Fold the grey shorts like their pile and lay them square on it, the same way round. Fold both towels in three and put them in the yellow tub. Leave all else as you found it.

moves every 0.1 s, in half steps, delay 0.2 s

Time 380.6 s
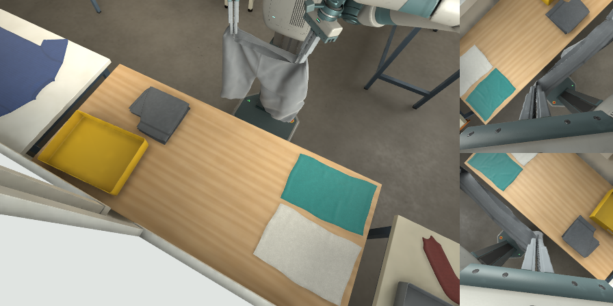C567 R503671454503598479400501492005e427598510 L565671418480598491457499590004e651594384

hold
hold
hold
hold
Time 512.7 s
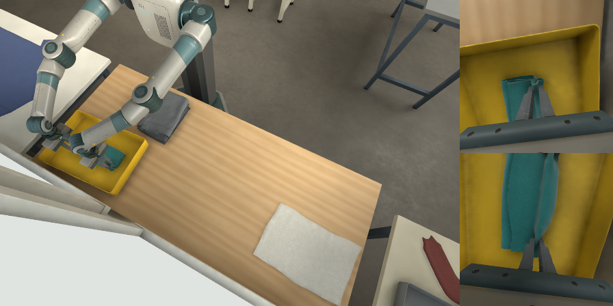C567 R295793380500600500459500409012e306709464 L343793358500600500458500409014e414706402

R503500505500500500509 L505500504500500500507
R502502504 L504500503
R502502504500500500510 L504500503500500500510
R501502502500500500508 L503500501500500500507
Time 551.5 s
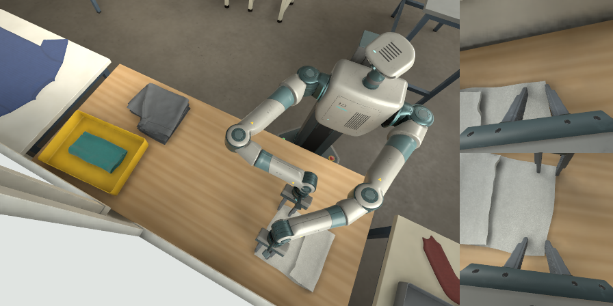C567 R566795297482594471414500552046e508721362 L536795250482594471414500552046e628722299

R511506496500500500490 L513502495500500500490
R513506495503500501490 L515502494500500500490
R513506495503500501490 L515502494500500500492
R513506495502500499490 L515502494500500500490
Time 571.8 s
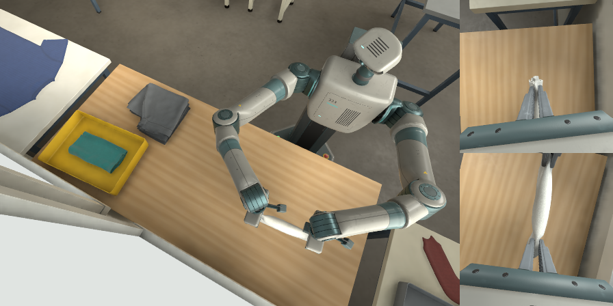C567 R526743288518598494462502408011e493702372 L575744267518598494462502408010e645684293

B501452498
B502448498
B502444498
B502440498
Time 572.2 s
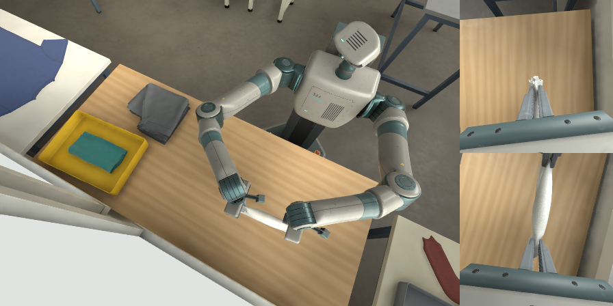C567 R507743297518598494462502408011e475702380 L556744276518598494461502408010e627684301

B501437498
B502434498
B502432498
B502429498
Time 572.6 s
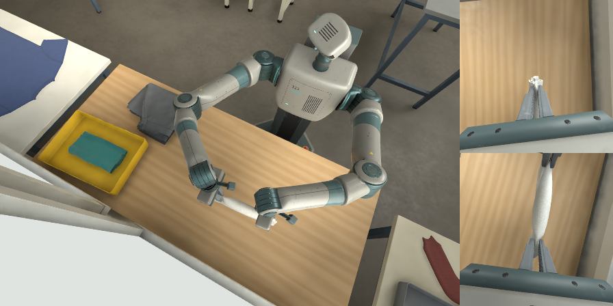C567 R480743309518598494461502408011e451702391 L529743288518598494461502408010e603684311

B502427498
B502425498
B502424497
B502422497
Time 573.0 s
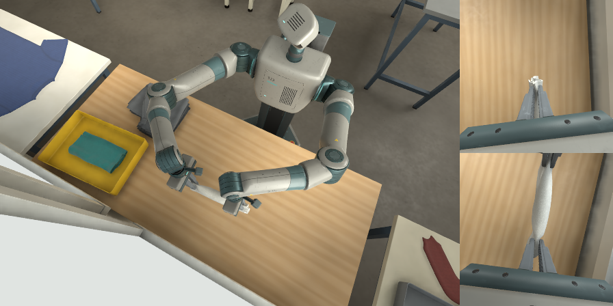C567 R451744323518598494460502408011e423702405 L500744301518598494460502408010e574684324

B502421497
B502421498
B502421498
B502421497
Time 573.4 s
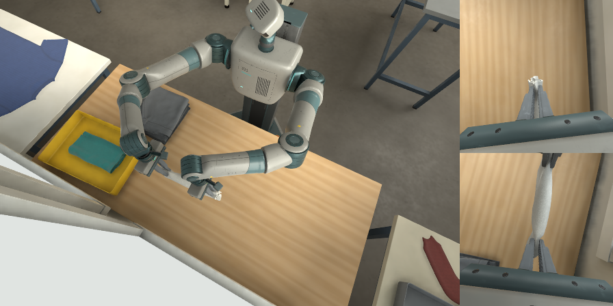C567 R424744336518598494460502408011e394702420 L473744314518598494460502408010e544684337

B502421497
B502422498
B502424498
B502426497
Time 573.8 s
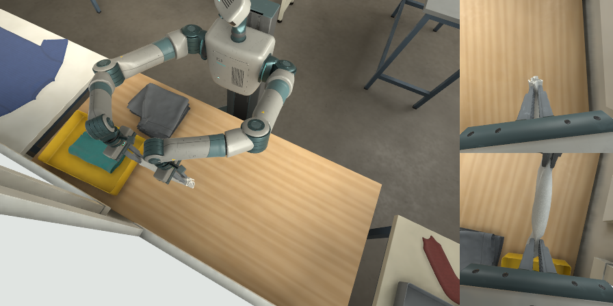C567 R394744351518598494459502409011e364702435 L442744328518598494459502409010e514684351

B502427497
B502429498
B502432498
B502435498
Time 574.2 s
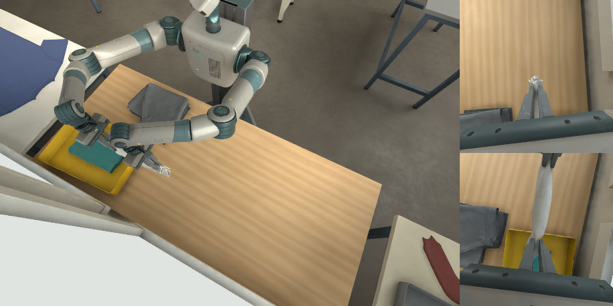C567 R362744366518598493459502409011e336702449 L411744344518598494459502409010e485684365

B502438498
B501441498
B501445498
B501449499
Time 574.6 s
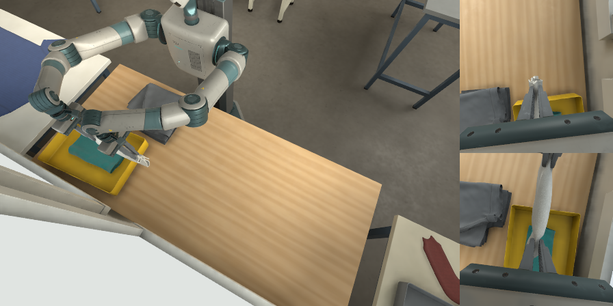C567 R341744377518598493458502409011e313702461 L390744354518598494458502409010e461684376

B502453499
B501457499
B501461499
B501466499
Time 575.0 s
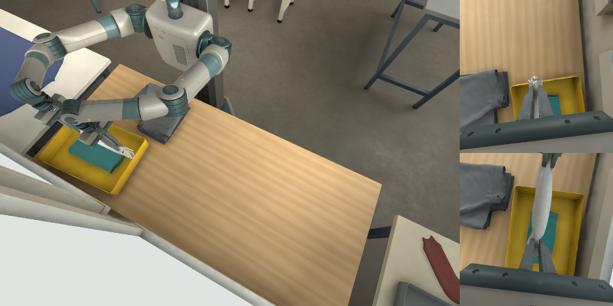C567 R321744387518598493458502409011e295702470 L370744364518598494458502409010e443684385

B501471499
B501476499
B501481499
B500486499
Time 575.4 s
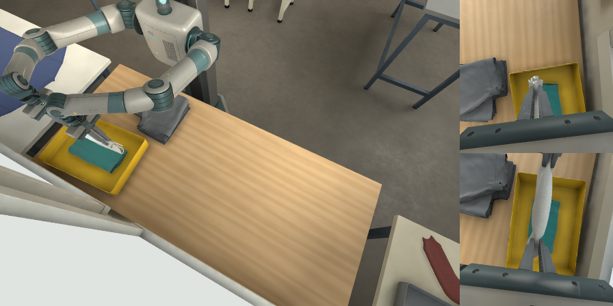C567 R311744392518598493458502409011e283702477 L360744369518598493458502409010e432684391

B500491500
hold
hold
hold
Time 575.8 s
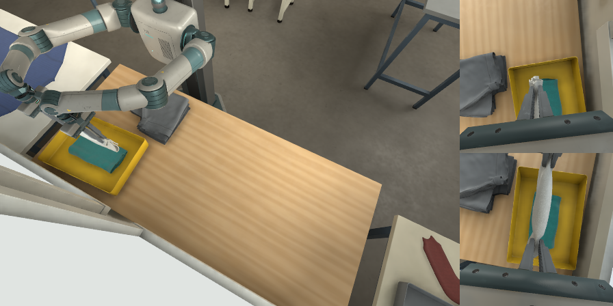C567 R308743394518598493458502409011e279702479 L356743371518598493458502409010e428684392

hold
hold
hold
hold
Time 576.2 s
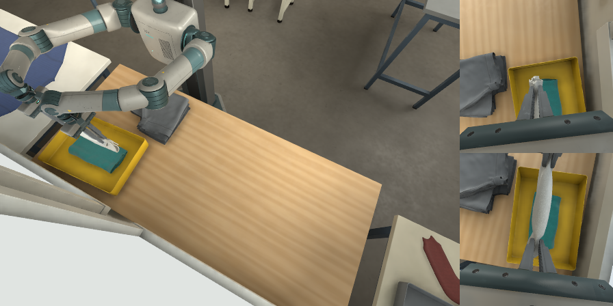C567 R308744394518598493458502409011e279702479 L356744371518598494458502409010e428684392

hold
hold
hold
R505516518 L505516518
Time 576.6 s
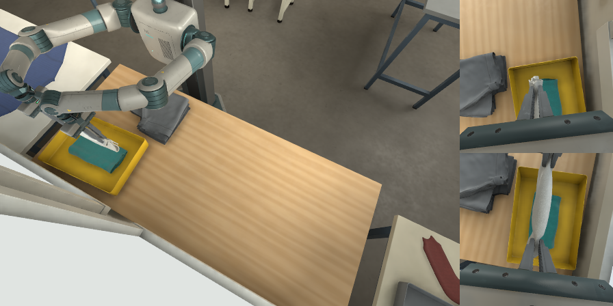C567 R308744394518598493458502409011e279702479 L356744371518598493458502409010e428684392

R507532533 L507534533
R508548544500498500500 L509548545500498500500
R507548546 L510550547
R509550545 L511550549
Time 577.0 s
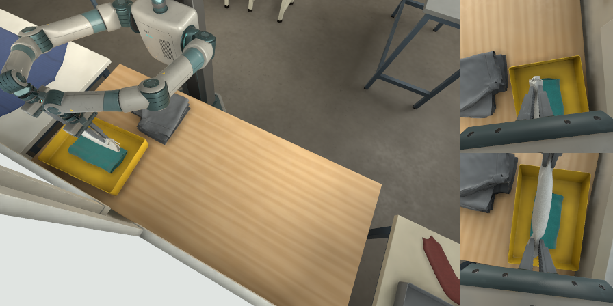C567 R309749399518598493458501409011e276705482 L357749376518598493458501409010e429686391

R508548544 L511550544500498500500
R506546531 L507544533
R502540520500498500500 L502540520
R498536508 L498536508
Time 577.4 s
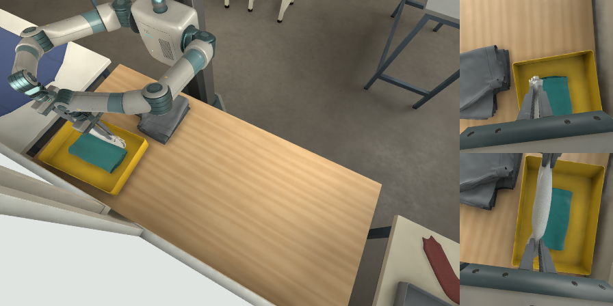C567 R310757405518598493458501409011e272711488 L358757382518598493458501409010e431689389

R497534504 L497536504
R496532497 L496532497e488520500
R497532495 L496532493e491518500
R496530489e504510491 L496532489
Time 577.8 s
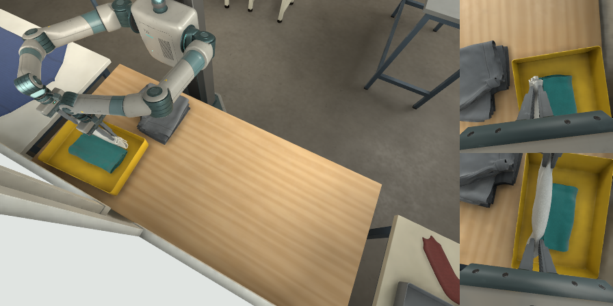C567 R309764405518598493459501409011e271715490 L357764383518598493458501409010e430693388

R495530487 L495532487
R493528483 L493528483
R491524480 L491524480
R490522478 L492522477
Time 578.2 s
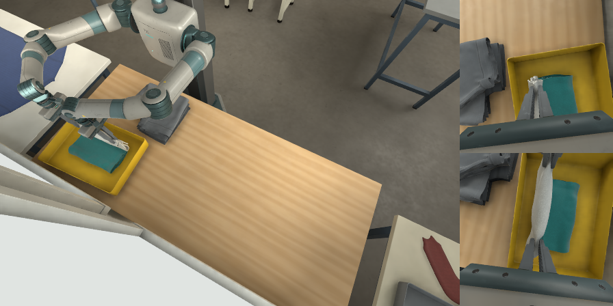C567 R307769403518598494459502409011e272717489 L356769381518598493458502409010e429696389

R490522478 L492522477
R490522478 L492520477
R490520478 L490520478
R489520476 L489520476
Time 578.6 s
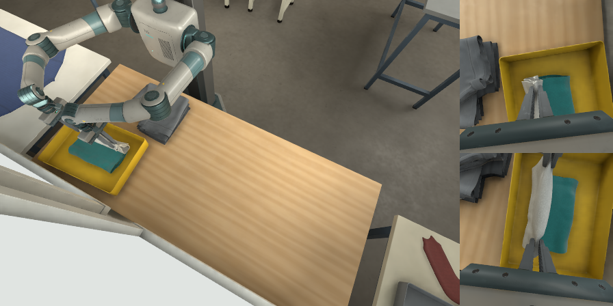C567 R305774399518598494459502409011e273719486 L354774376518598493458502409010e426699389

R488520474 L490522474
R487520473 L489520472
R488520470 L489520472
R489520472 L487520473
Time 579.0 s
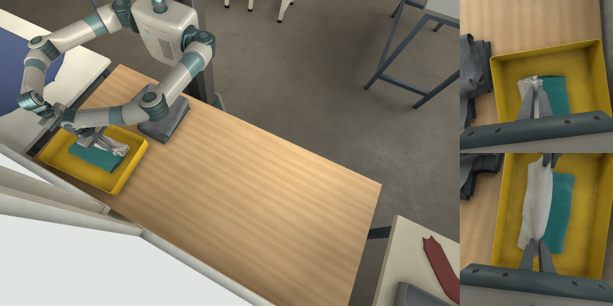C567 R303778394518598494459502409011e275721483 L351778371518598494458502409010e423703390

R487520473 L487520473
R487520473 L487520473
R487518473 L487520473
R487518473 L490520474
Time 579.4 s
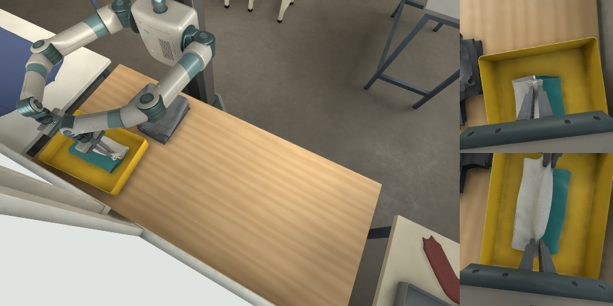C567 R300781390518598494459502409011e278722479 L349781367519598494459502409010e419706391

R489518476 L491518475
R489518476 L491518475
R490518478 L491516475
R490516478 L489518476
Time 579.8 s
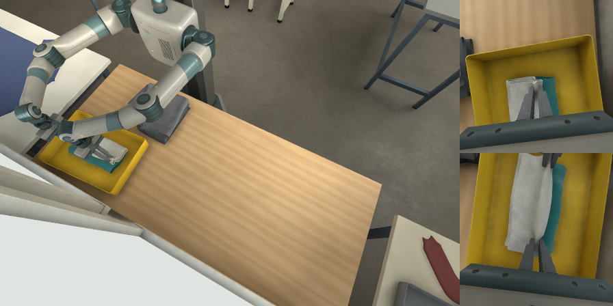C567 R298785385518598494459502409011e281724475 L346785362518598494458502409010e415709393

R491516480 L491518480
R494516485 L495516487
R499516494 L499514494
R502514499 L503514501
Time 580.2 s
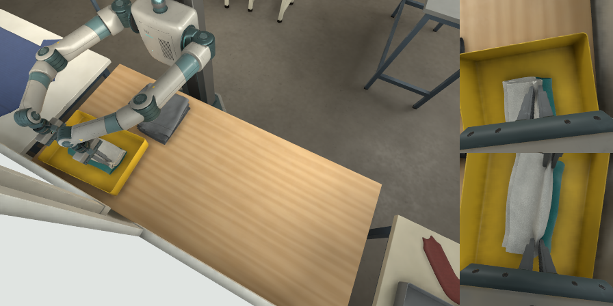C567 R296788382518598494459502409011e284725472 L344788359518598494459502409010e411713396

R504514503 L504516503
hold
L503510501
hold
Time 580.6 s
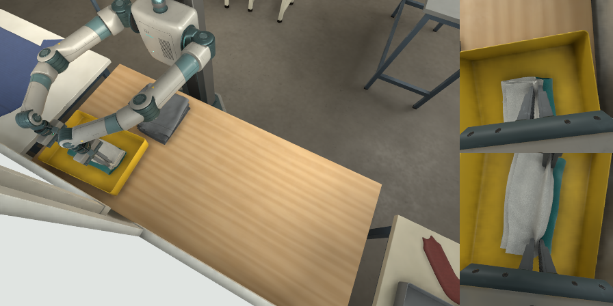C567 R296790381518598493459501409011e285726471 L344790359518598493458502409010e410714396

hold
hold
R503504501500500500510 L503502501501500502510
R503502501500500500509 L503500501
L504500498
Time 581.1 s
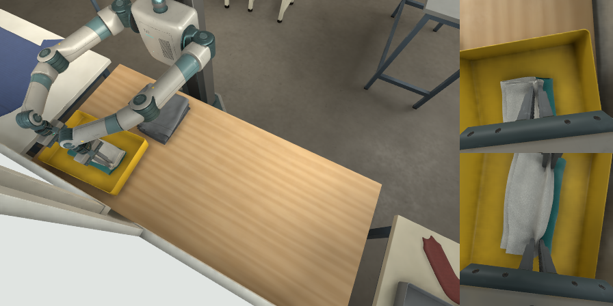C567 R296790381518598493459501409022e285726471 L344790359518598493458502409016e410714396

R500500500501500502507 L504498498498500501508
R499500498 L501498497
R500500496500500500508 L500500496498500501507
R500500496 L500500496
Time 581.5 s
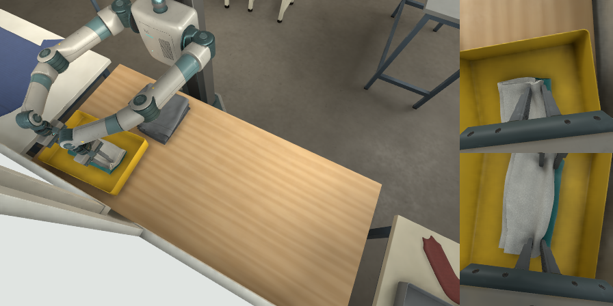C567 R296790381518598494459502409028e285726471 L344790358518598493458501409028e411714396

R500500496500500500507 L500500496500500500508
R500500496
R500498496498500501508 L501498497500500500507
R498498496498500501500 L500498496
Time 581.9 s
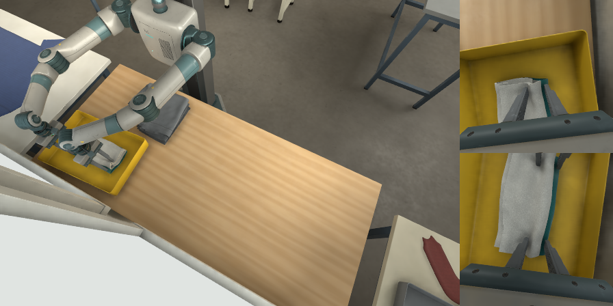C567 R295790380518598494459502409043e286726470 L344790357518598493458501409043e409715397

R498498496498500501507 L500498496500500500507
hold
R500498496 L501496497
R501488497 L501488497
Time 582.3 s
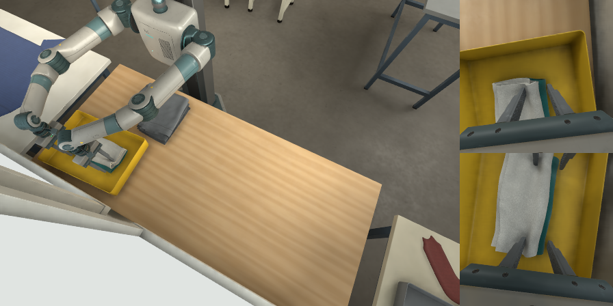C567 R295790379518598493459501409058e287726469 L343790356518598494458502409057e408715398

R501478497500500500504 L501478497498500501504
R502470499e509478491 L502470499e491482509
R503464501 L504464503
R506452506 L507452505
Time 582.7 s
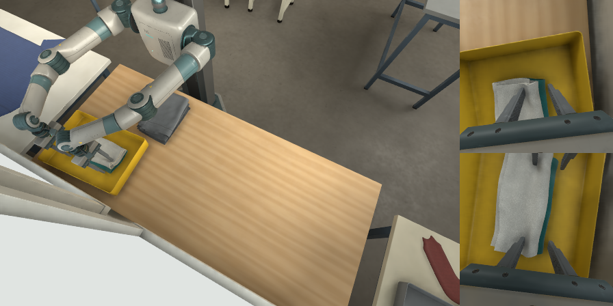C567 R294788378518598494459502409062e287724469 L343788356518598493458501409061e407713398

R506440511 L508440511
R508432514 L510434515
R509430516500500500503 L511430517500500500503
R510430515 L510430515
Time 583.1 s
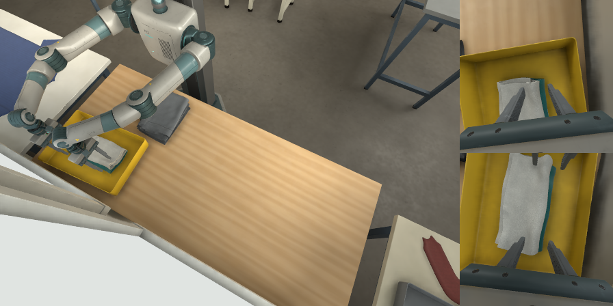C567 R295780379518598493459501409062e286719470 L343780356518598493458501409061e409707397

R510428515 L511430517
R513426520 L513426520
R514420526 L517422527e518454499
R518418533 L518418533e518450499
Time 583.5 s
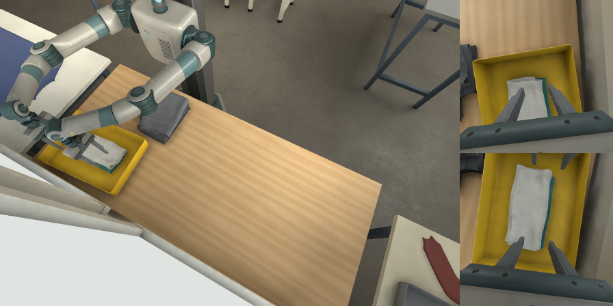C567 R296767382518598493459501409065e284714471 L345767359518598493458501409064e412700396

R518420533 L519422535e516452500
R515444524 L513444525
R508470511 L508470514
hold
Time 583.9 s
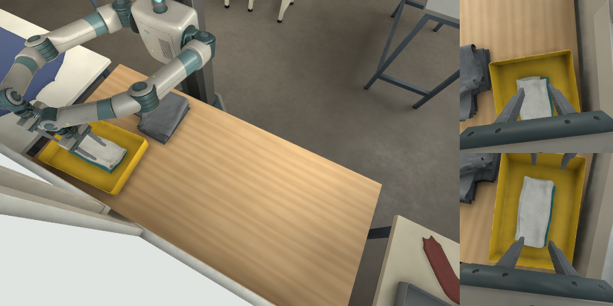C567 R299754387518598493459501409065e282708475 L347754364518598492458500409064e417691395

hold
hold
R518480520501500502515 L518480520500500500516
R532462537501500502531e489482517 L534462536500500500532
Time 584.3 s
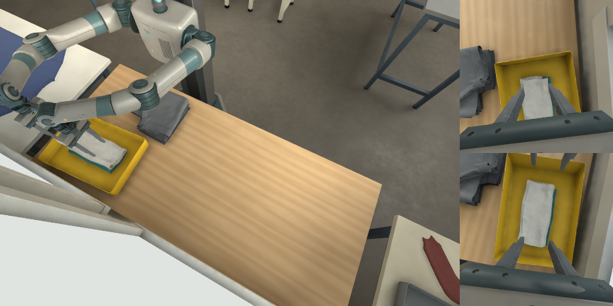C567 R299753387518598493459502409065e282707475 L347753364518598493458501409064e417691396

R542446552 L545446549
R546442555500500500516 L548444554500500500518e551462488
R546442555 L546442555e546446497
R545444553499500498516 L545446553502500499516e545438503
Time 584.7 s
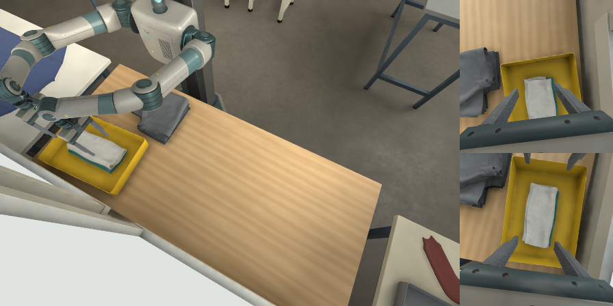C567 R304747393517598493458501409109e279704479 L352747370518598493458501409110e425685393

R545444553 L543446554e543430513
R542448552 L542448552e539438513
R531462536 L532462537e526458511
hold
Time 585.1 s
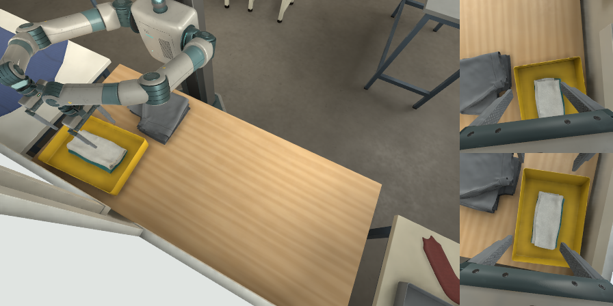C567 R312737403517598492458500409128e276699484 L360737380518598492458501409128e434673394

R507494505 L507494505
hold
hold
hold
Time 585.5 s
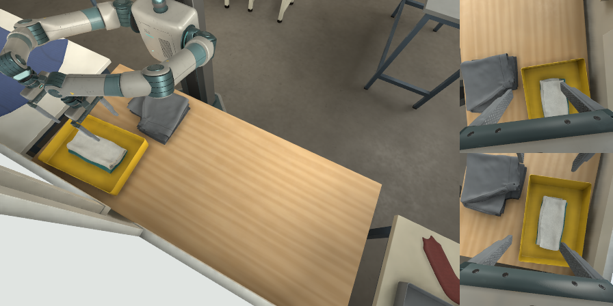C567 R314735405518598493458501409128e276698485 L363735382518598493458501409128e435671395

hold
hold
hold
hold
